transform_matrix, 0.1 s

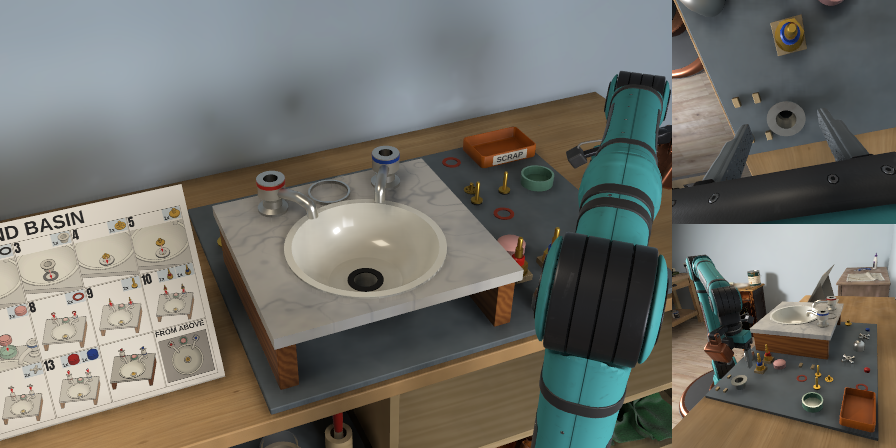R 501 -311 105, 0 1 -100, 99 11 0, 74. Camera -496 402 924, 79 -18 -58, -25 -97 -3
matrix: -0.112 0.994 0.001 0.501 0.994 0.112 0.006 -0.311 0.006 0.001 -1.000 0.105; gripper: 0.074

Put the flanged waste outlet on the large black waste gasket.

matrix: -0.112 0.994 0.000 0.503 0.994 0.112 -0.002 -0.332 -0.002 0.000 -1.000 0.069
